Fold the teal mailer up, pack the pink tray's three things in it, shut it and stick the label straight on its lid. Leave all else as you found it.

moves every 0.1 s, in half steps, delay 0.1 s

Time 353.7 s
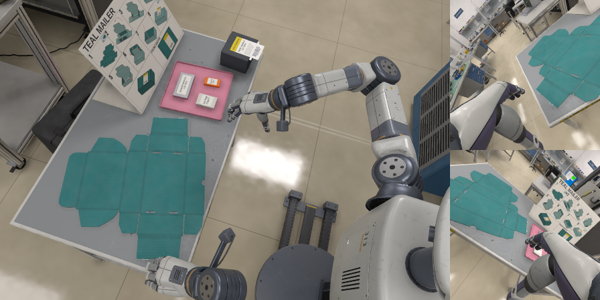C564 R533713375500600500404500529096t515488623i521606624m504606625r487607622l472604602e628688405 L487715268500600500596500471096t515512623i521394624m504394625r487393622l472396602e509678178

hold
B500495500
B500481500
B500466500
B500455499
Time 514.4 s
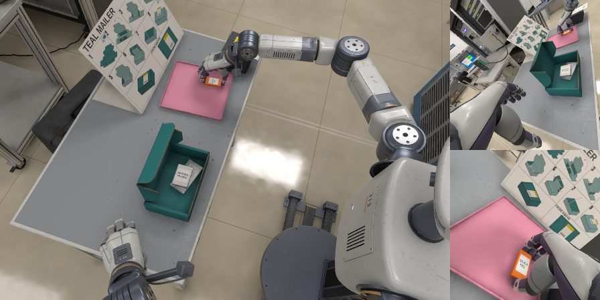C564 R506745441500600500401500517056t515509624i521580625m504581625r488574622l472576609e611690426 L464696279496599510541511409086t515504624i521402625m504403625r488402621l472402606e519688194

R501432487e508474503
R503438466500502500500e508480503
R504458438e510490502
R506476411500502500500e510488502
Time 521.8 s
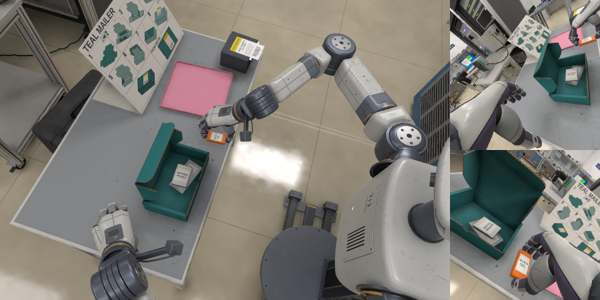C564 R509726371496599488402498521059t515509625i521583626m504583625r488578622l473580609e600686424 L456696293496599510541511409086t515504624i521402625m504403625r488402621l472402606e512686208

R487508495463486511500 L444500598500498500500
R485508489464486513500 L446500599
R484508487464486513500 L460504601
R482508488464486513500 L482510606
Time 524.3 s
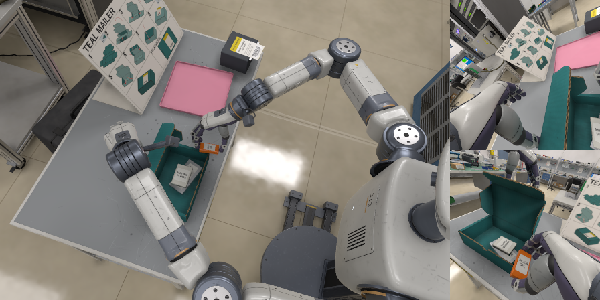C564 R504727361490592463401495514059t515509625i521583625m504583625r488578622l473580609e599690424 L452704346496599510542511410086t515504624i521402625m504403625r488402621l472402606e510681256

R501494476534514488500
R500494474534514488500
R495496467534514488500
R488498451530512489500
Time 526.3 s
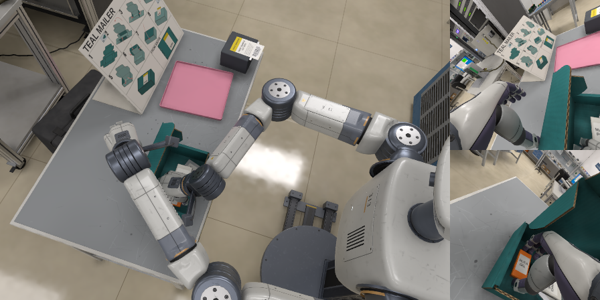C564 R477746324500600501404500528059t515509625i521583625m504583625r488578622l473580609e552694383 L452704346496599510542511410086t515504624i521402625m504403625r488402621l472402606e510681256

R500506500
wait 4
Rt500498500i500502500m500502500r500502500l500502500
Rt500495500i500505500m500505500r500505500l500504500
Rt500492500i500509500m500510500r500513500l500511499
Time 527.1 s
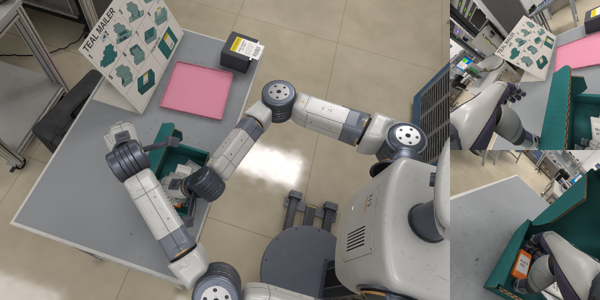C564 R477747324500600500404500528062t515508625i521585626m504584625r488580622l473582609e552695383 L453704346496599510542511410086t515504624i521402625m504403625r488402621l472402606e510681256

Rt500491500i500509500m500510500r500513500
Rt500496500i500507500m500508500r500509500
Rt500500499i500501500m500506500
Rt500502500l500501500
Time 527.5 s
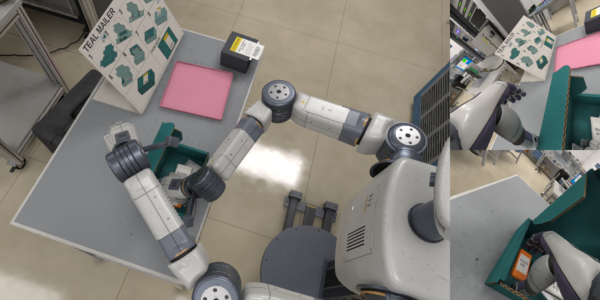C564 R477747324500600501404500528078t515501625i521594626m504594625r488592622l472591608e552695383 L453704346496599510542511410086t515504624i521402625m504403625r488402621l472402606e510681256

Rt500502500m500499500l500503499
Rt500507500i500496500m500495500
Rt500510500i500494500m500494500
R503500507
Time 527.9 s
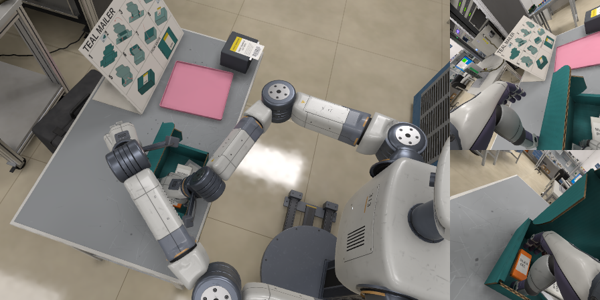C564 R477747324500600501404500528069t515506624i521589626m504591625r488592622l473592608e552695383 L453704346496599510542511410086t515504624i521402625m504403625r488402621l472402606e510681256

R506498519500504500500t500504500i500498500
R510498533500506500500t500499500i500501500m500501500
R512500543500508500500t499491500i500505500m500503501e517494530
R515502546500510500500e520496533
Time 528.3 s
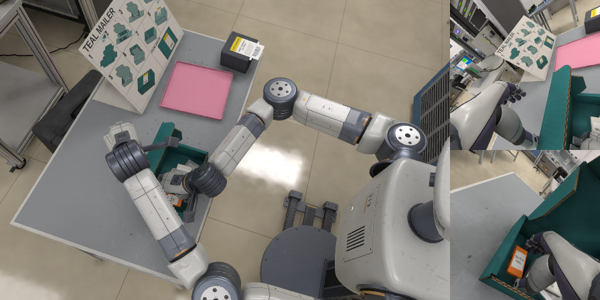C564 R479747328500600500405500530064t515510625i521588626m504590625r488592622l473592608e554695386 L452704346496599510542511410086t515504624i521402625m504403625r488402621l472402606e510681256

R514502544500510500500t500494500m500501500e520496531
R511502532500508500500 L500500500
R505502517
hold
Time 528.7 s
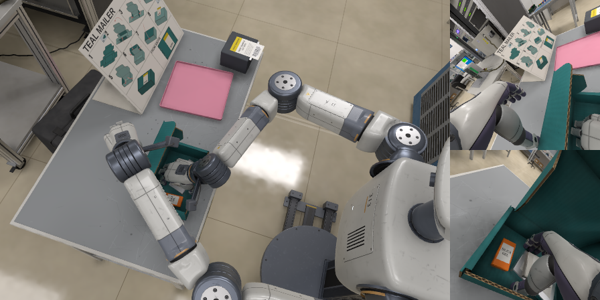C564 R481747336499600500407499536074t515502625i521592626m504591625r488592622l473592608e557694392 L453704346496599510542511410086t515504624i521402625m504403625r488402621l472402606e510681256

Rm500501500
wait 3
Rt500511500i500489500m500488500r500488500l500494501
Rl500494501
Rt500510500i500490500
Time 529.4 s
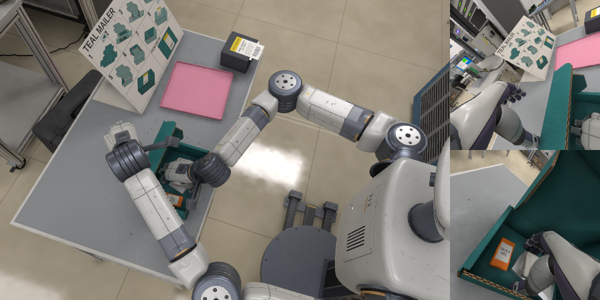C564 R481747336500600501407499536065t515506625i521586626m504586625r488586622l473587610e557694392 L453704346496599510542511410086t515504624i521402625m504403625r488402621l472402606e510681256

Rt500503500i500501500m500501500l499497499
Rt500507500i500498500m500501500r500497500l499497498
Rt501511499i500496500m500499500
hold
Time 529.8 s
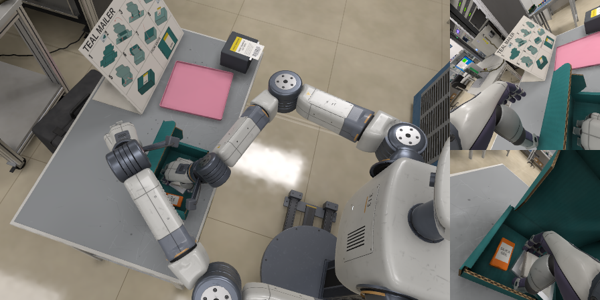C564 R481747336500600500407500536056t515512625i521583626m504582625r488579622l473580609e557694392 L453704346496599510542511410086t515504624i521402625m504403625r488402621l472402606e510681256

Rt501511499i500492500m500496500r500497500l500498500
Rt500510499i500491499m500496500r500497500l500497500
Ri500490499
Rt500511499m500496499
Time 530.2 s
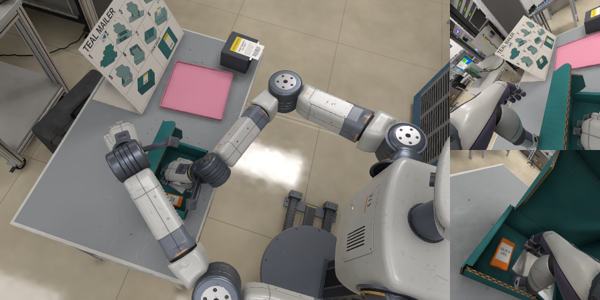C564 R481747336500600500407500536053t515513625i521582626m504580625r488577622l473578609e557694392 L453704346496599510542511410086t515504624i521402625m504403625r488402621l472402606e510681256

Ri500492499
Rt500511499i499493500m500497500
Rt500510499i499494500m500498500
R499502498500492500500t500509499
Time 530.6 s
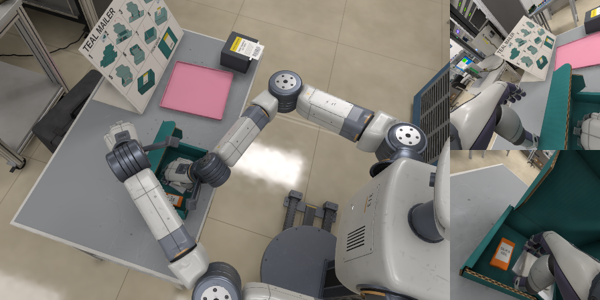C564 R481747336500600500407500536052t515513625i521582626m504579625r488577622l473577609e557694392 L453704346496599510542511410086t515504624i521402625m504403625r488402621l472402606e510681256

R497502499500478500500t501508499i500495499
R497500497500466500500i500494499
R494502496500462500500t500509499
R494500496500470500500
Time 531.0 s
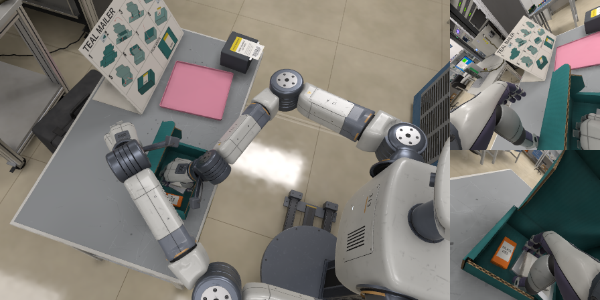C564 R481747336500600501402500521053t516513624i521582625m504579625r488576622l473577609e559694395 L453704346496599510542511410086t515504624i521402625m504403625r488402621l472402606e510681256

R495500498
hold
hold
hold
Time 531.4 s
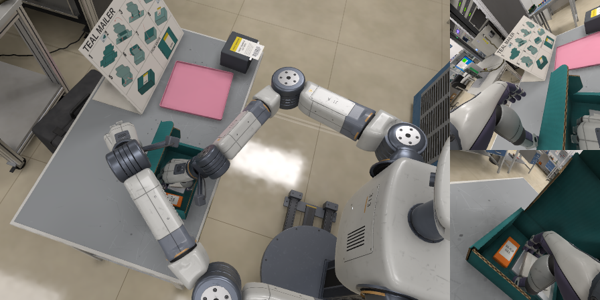C564 R480747335500600501401500511053t515513624i521582625m504579625r488576622l473577609e560694395 L452704346496599510542511410086t515504624i521402625m504403625r488402621l472402606e510681256

Rt499506500i500496500m500499500
Rt500502500i500499500m500499500
Rt500499500i500501500m500501500r500501500l500501500
Rt500497500i500503500m500503500r500504500l500504500
Rt500495500i500505500m500506500r500506500l500506500
Rt500491500i500509500m500512500r500514500l501512500
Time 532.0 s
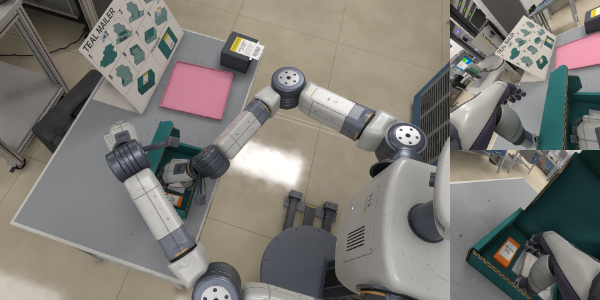C564 R480747335500600501401500511057t515510624i521584625m504581625r488578622l473580609e560694395 L453704346496599510542511410086t515504624i521402625m504403625r488402621l472402606e510681256

Rt500493500i500506500
Rt500496500i500503500m500508500l500505500
Rt500499500m500503500l499503499
Rm500499500
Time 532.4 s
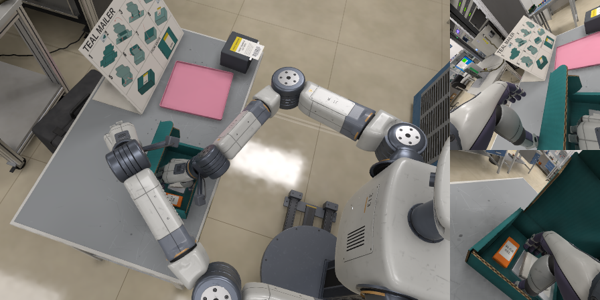C564 R480747335500600501401500511073t515503625i521591625m504592625r487591622l473590609e560694395 L453704346496599510542511410086t515504624i521402625m504403625r488402621l472402606e510681256

hold
hold
R500498500
R500478500
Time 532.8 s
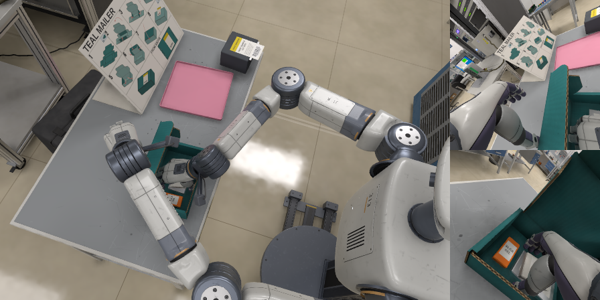C564 R480747335500600501401500511073t515503625i521591625m504591625r487591622l472593608e560694395 L453704346496599510542511410086t515504624i521402625m504403625r488402621l472402606e510681256

R500454500e496472502
R498432501500512500500e493460499
R501426502500522500500e487460490
R512438503500522500500e495466498
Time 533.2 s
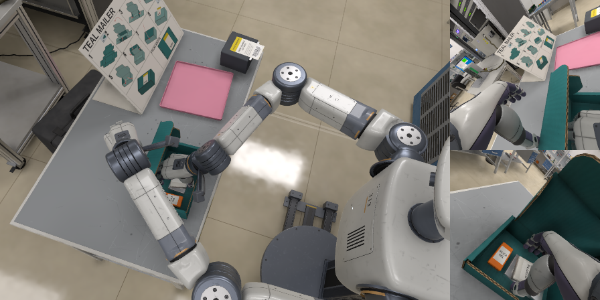C564 R480736335499600500402499518073t515503625i521591625m504591625r487591622l472593608e559688395 L453704346496599510542511410086t515504624i521402625m504403625r488402621l472402606e510681256

R531454511500514500500e507474512
R561468522500508500500
R584474534
R583480552
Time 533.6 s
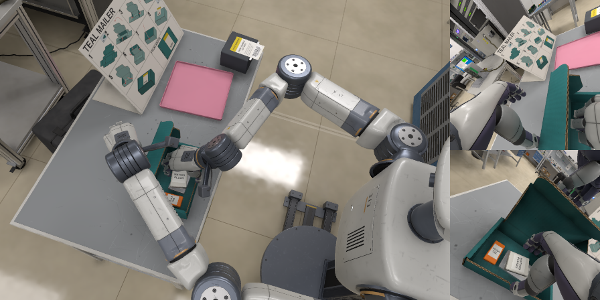C564 R490728339499600500403499526073t515503625i521591625m504591625r487591622l472593608e564684401 L452704346496599510542511410086t515504624i521402625m504403625r488402621l472402606e510681256

R566486570
R550492587497498499500
R538496595496498500500e588496565
R525500585486494502500
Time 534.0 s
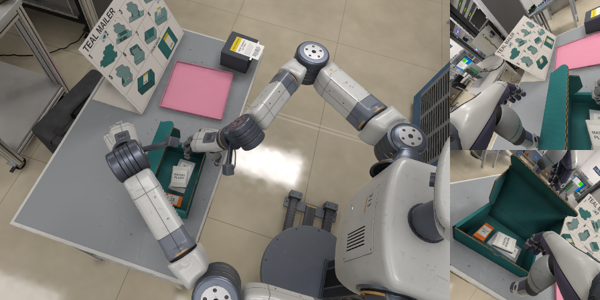C564 R501726355499600499403499525073t515503625i521591625m504591625r487591622l472593608e579684414 L452704346496599510542511410086t515504624i521402625m504403625r488402621l472402606e510681256

R512502564475490506500
R503506542467486510500
R497508529466486512500
R495508519464486513500
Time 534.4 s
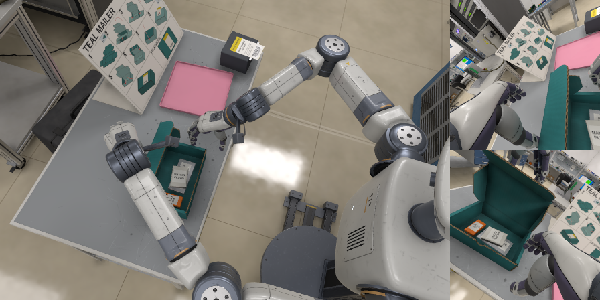C564 R503727364494598479401498517073t515503625i521591625m504591625r487591622l472593608e595687422 L453704346496599510542511410086t515504624i521402625m504403625r488402621l472402606e510681256

R494508516464486513500
R492508517463484511500
R492512517463484511500
R493518514468488511500
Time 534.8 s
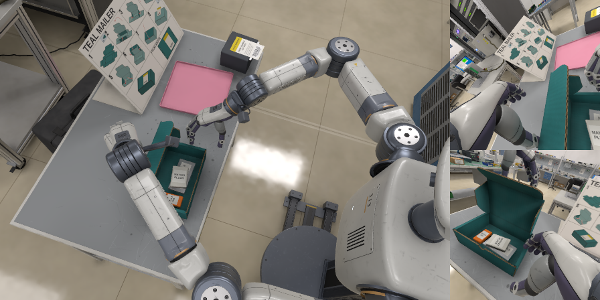C564 R501728366490589455401493507073t515503625i521591625m504591625r487591622l472593608e604691425 L453704346496599510542511410086t515504624i521402625m504403625r488402621l472402606e510681256

R495526509475492508500
R497532503487496505500
R498536501
R499534498
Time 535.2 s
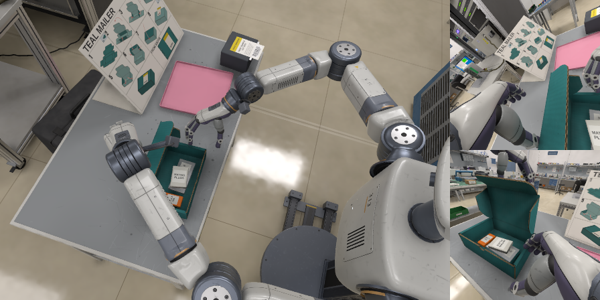C564 R500734367488583445401489505073t515503625i521591625m504591625r487591622l472593608e607695425 L452704346496599510542511410086t515504624i521402625m504403625r488402621l472402606e510681256

R500530500e497502499
R502528499
hold
R499524498i497499500
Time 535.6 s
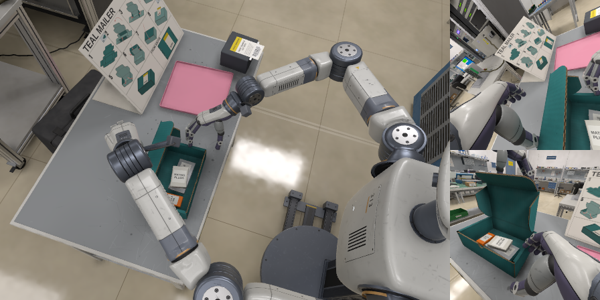C564 R500735368485582445401485505073t515503625i523591625m504591625r487591622l472593608e607695425 L453704346496599510542511410086t515504624i521402625m504403625r488402621l472402606e510681256

hold
Ri496499500
R497522497t500511500i497486501m500488500r500489500l500486501 L502504506498498501500
R493522499 L513506516498496501500
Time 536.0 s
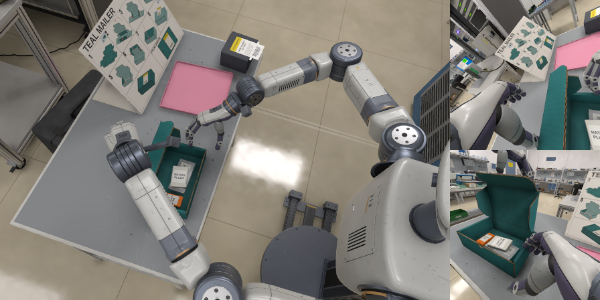C564 R500735368485582445401485505069t515505625i523590625m504588625r488589622l472589609e607695425 L453704346495599510542511410086t515504624i521402625m504403625r488402621l472402606e510681256

R490522498t500511500i498486500m500488500r500489500l500494500 L530510520496494502500
R494524496t500503500m500495500l500498500 L547516513490496502500
R496524495t500502500i497495500r500496500 L555522503484498503500
R496524495t500503500i497494500 L557530495479500502500
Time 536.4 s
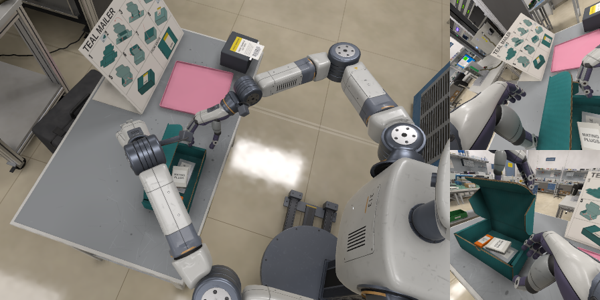C564 R498735368484582444401485506051t515514625i524583625m504577625r488578622l472580609e606695424 L462706348493600503544506411086t513503624i521402625m504403625r488402621l472402606e510682254

R497524497i497494500 L548542490477500501500t503500500
R495524498 L538554486475500502500t505501500
R495524498i497495500 L523562482473500503500e500502500
R495524498t500502500i497499501m500499500 L509564481471500504500t504502500
